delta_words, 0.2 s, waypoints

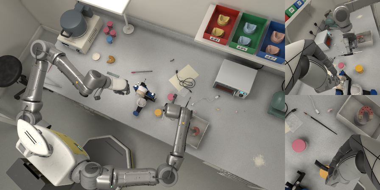R -31 1448 370, -60 69 41, 63 72 -30, 0, tips 19 45 121, 20 58 124, 6 47 75, -11 44 67. L -246 1240 417, 6 100 -2, -100 6 -7, 0, tips 17 -39 134, 18 -61 135, 7 -48 68, -11 -47 60. Base. Camera 1599, -11 95 31, 99 12 0

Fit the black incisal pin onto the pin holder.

R right 14 down 31 near 12 tipnear 4 ccw 2 tipright 9t500502500i500496498m500500500r500500500 L right 0t499490497i501509497m500500500r500500500 B500500500
